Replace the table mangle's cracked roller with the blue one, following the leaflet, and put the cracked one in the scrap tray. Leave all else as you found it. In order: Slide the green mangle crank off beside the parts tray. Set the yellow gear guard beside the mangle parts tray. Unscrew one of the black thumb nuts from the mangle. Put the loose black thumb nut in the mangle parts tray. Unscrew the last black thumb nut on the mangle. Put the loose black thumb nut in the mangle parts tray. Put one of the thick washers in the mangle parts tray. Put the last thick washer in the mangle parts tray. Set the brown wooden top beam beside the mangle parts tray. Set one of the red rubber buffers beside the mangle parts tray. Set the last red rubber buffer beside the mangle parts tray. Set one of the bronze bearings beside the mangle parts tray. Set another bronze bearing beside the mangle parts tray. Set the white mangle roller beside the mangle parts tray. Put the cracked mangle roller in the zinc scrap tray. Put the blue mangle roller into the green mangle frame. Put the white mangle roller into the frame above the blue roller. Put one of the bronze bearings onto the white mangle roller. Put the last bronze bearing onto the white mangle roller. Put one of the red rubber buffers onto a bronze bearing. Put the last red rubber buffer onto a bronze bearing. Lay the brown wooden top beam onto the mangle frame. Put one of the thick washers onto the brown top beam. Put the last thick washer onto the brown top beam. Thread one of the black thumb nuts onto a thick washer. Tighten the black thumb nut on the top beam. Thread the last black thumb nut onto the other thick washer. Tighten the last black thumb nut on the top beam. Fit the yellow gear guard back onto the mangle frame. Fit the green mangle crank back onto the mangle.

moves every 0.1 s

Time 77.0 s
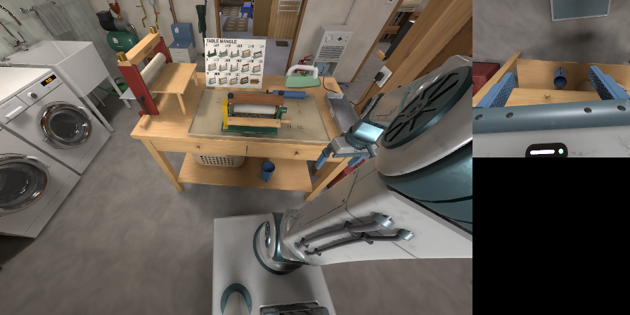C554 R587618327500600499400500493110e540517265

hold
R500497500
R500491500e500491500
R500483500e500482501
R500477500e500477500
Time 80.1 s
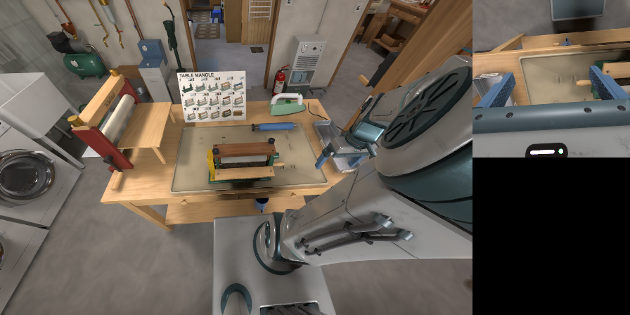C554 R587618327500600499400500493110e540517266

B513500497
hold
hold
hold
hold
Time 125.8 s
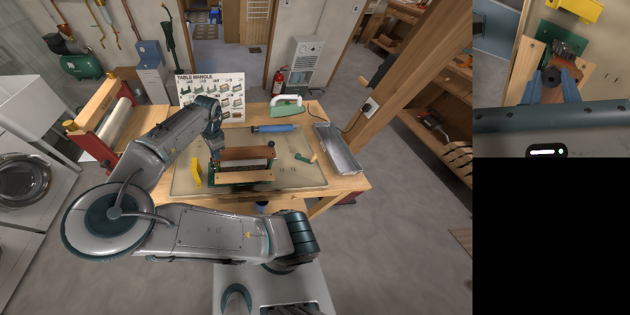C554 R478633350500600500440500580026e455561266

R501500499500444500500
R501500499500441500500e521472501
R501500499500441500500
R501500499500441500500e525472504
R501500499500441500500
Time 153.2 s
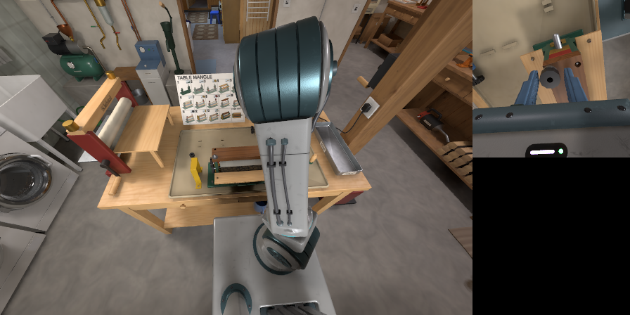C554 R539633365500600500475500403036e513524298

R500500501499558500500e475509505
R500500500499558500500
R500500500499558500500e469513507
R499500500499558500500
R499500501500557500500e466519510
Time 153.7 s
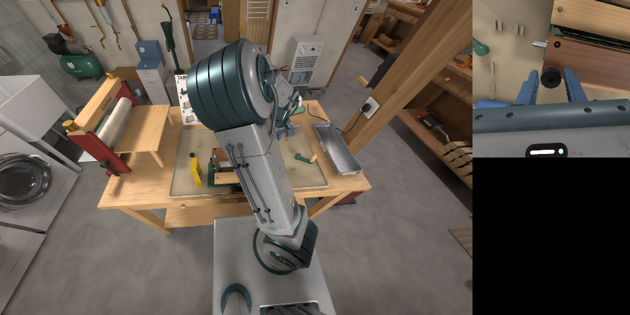C554 R539633365500600500403500474036e499530301

R500501500500557500500
R501501499500558500500e467524511
R500500500499558501500
R500500501499557501500e470528513
R501500500499557500500
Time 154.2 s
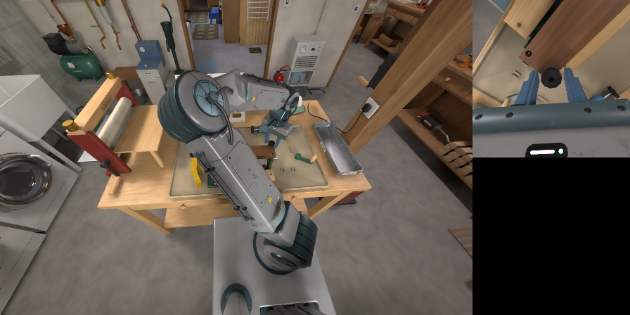C554 R539633365500600500429500570036e482542306

R500500500499558500500
R499500500500558500500e476529513
R500501500500558500500
R500501500500558500500e481531513
R501500500500558501500
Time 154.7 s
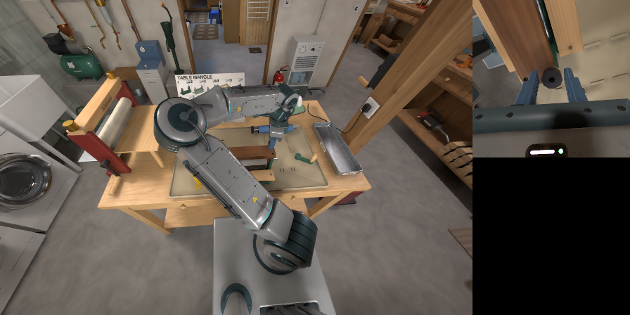C554 R539634365500600500526500597036e470558313

R501500500499557501500e486530513
R500500500499557500500
R500500500499558500500e489530512
R500500500500558500500
R501501500500558500500e493528512
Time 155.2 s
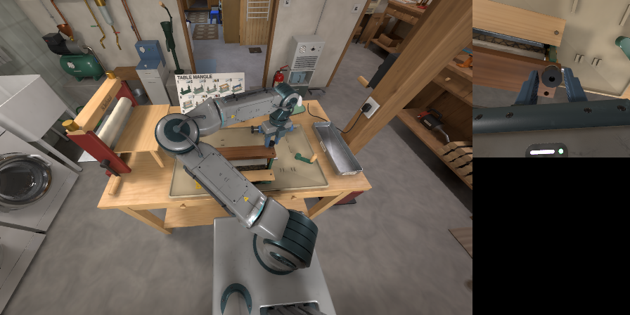C554 R539633365500600500596500527036e464572319

R500500500500554500500
R500500500500535501500
hold
R501500499500502500500
hold
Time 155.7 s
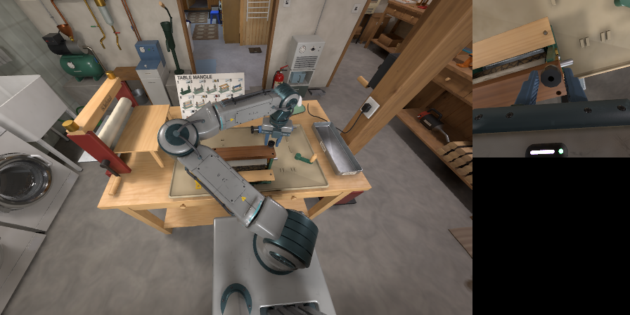C554 R539633365500600500599500485036e463579322

R500500500500499500463
R500500500500497500500
R500500500500491500500e501499500
R500500500500472500500
R500500500500454500500
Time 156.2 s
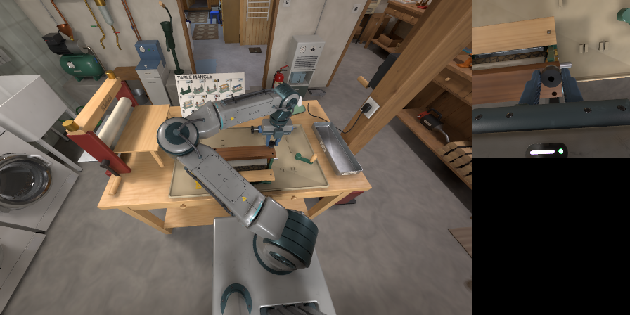C554 R540633365500600500599500513028e463577321

R500500500500444500500e507474490
R500500500500442500500
R499499500501442500500e510473489
R499499500501442500500
R499499500501442500500e513471487
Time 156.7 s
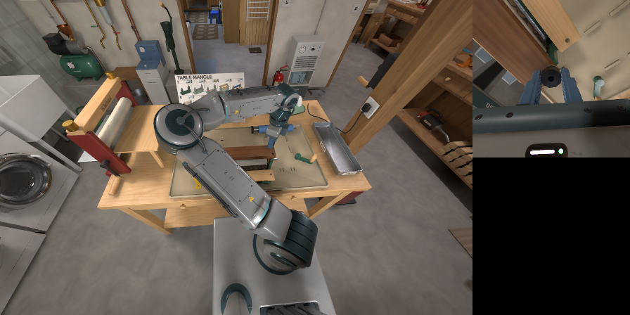C554 R540633365500600500539500592028e468563315

R499499500501442500500
R499499499501442500500e517470486
R499499499501442501500
R499499499500442501500e523470487
R499499499500442501500
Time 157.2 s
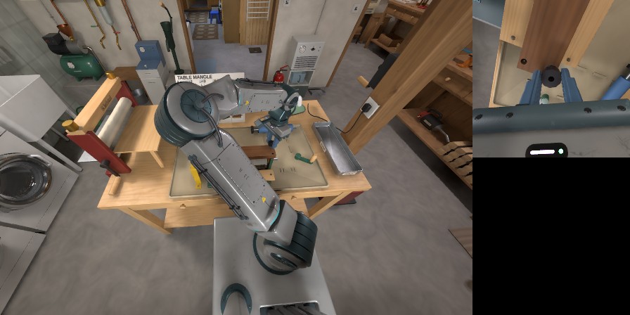C554 R540633365500600500440501580028e477548309

R499499499501442501500e527471487
R499499498501442501500
R499499498500442500500
R500499498500442500500e533475488
R500499498500442501500
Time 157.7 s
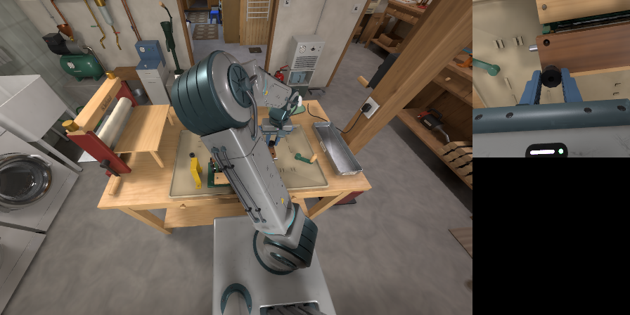C554 R539633365500600500401500488028e492534302

R500499498500442500500e533480491
R500499498500442500500
R500499498500442500500e531486492
R500499498500442500500
R501499498500442500500e526490494
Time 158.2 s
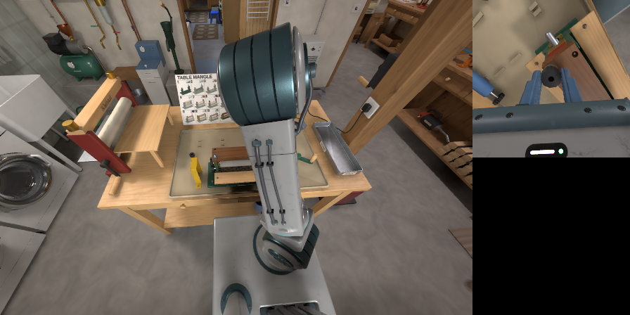C554 R539633365500600500461500408028e509525299

R501499498501442500500
R501499499501442500500
R501499499501442500500e518495496
R501499499501446500500
R501499499501466500500
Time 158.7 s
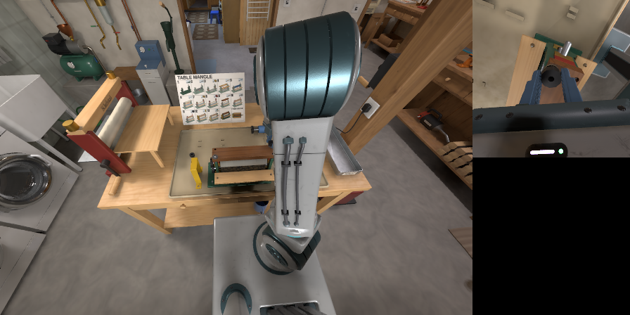C554 R539633365500600500556500417027e519522297

R501499499500487500500
hold
hold
R501499499500502500514
R501499499500509500509
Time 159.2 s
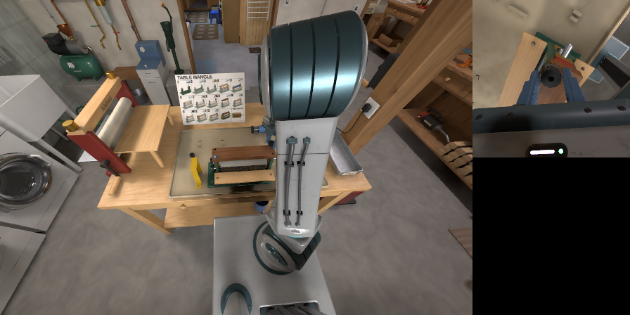C554 R539633365500600500559500419042e520522297

R501499499500520500500
R500500500500536501500e489503502
R499500500499550501500
R499500500499556500500
R500500500499557500500e479506504
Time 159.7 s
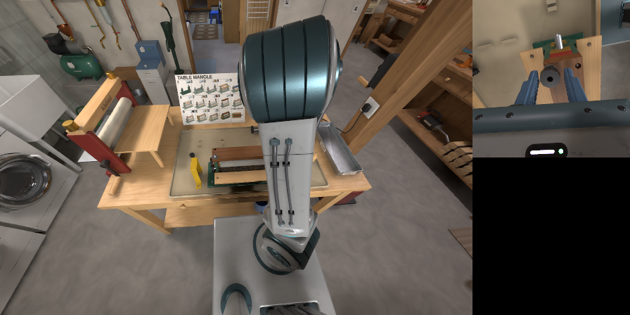C554 R539633365500600500485500401036e515523297

R500500500500558500500
R500500500500558500500e473510505
R500501500499558500500
R500501501499558500500e469515509
R500500501499558500500e468518509
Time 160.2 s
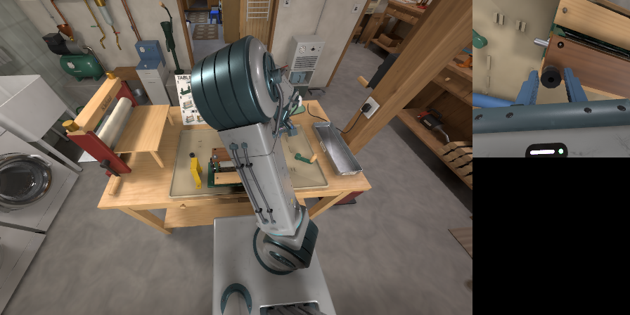C554 R539633365500600500407500464036e500529300

R500500500500557500500
R500500500500557500500e467522510
R500500499499558501500
R500500500499558501500e468527513
R500501500500558500500
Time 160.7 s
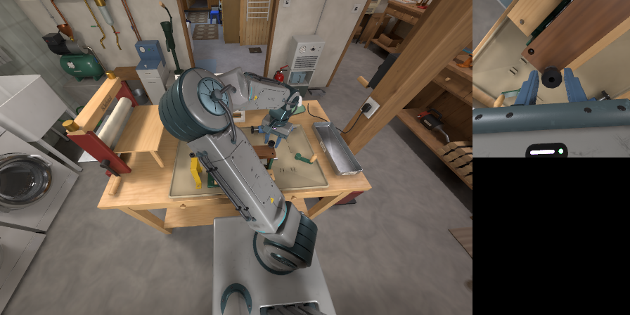C554 R539633365500600500422500563036e484541306

R500501500500557500500e472530513
R500500500499557500500
R501500500499558501500
R500500500500554501500e482528512
R500500500500535500500
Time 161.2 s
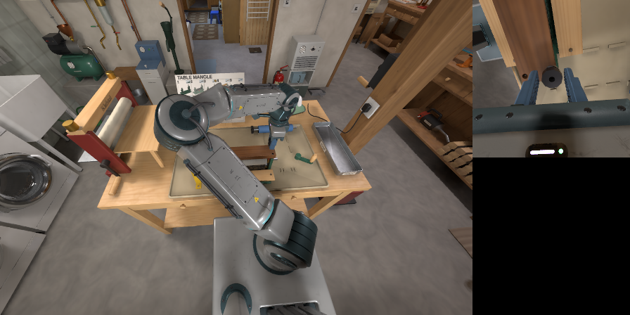C554 R539633365500600500510500600036e471556312

R500500500
hold
hold
R500500500500497500463
R500500500500494500500
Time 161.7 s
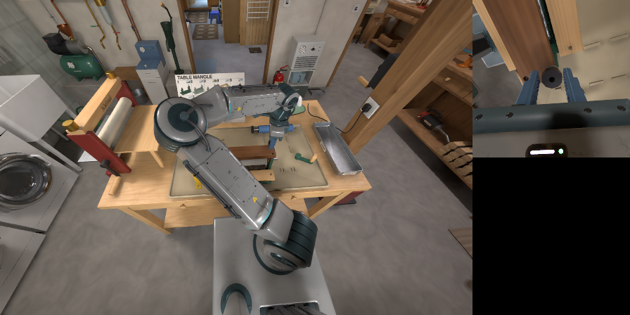C554 R539633365500600500512500599028e470558313

R500500500500489500500
R501500499500482500500
R501500499500466500500
R501500499500451500500e517476490
R501500499500444500500
